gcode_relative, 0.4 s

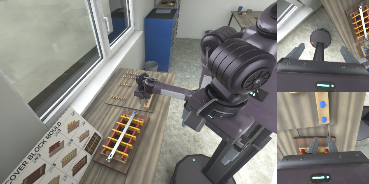R 218 -541 117, 1 0 -100, -62 78 -1, 28. L 376 -24 520, 0 0 -100, 0 -100 0, 110. Base. Camera 602 56 854, -38 -64 -66, -84 55 -5

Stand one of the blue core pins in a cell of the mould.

T1 G91 G1 X-40.0 Y-22.3 Z-8.4 A0.6 B0.1 C-7.8 S27.6
